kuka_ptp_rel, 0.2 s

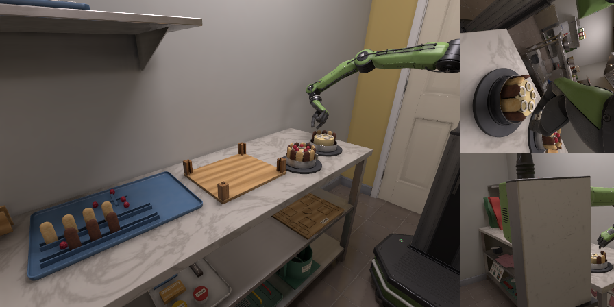R joints -56 91 48 81 -2, 294 -611 943, 57 3 -82, -6 100 0, 6, tips 15 32 124, 15 62 126, 6 43 74, -10 40 66. Torso joints 746. Base. Camera 1378 166 1323, -51 -77 -39, -83 56 -3

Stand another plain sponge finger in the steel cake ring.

PTP_REL {A1 0.00, A2 -0.03, A3 -0.04, A4 0.07, A5 -0.04}
SET_base({forward 13.7, left 0.0, turn_left 0.09})
